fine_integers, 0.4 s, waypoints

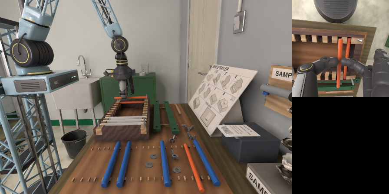R 506 -1 101, 0 7 -100, 7 100 7, 4, tips 0 -17 158, 30 109 170, 0 11 161, -30 101 173. Camera 596 -820 322, 3 96 -27, 100 -4 -5
50577,-70,10051,1041,31357,1108,389,0,-1657,15822,3034,10900,16963,0,1062,16068,-3035,10050,17311

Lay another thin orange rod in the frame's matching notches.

50638,-159,9822,1036,31355,1111,0,0,-1316,15605,3034,11119,16786,0,563,15797,-3034,10071,17310
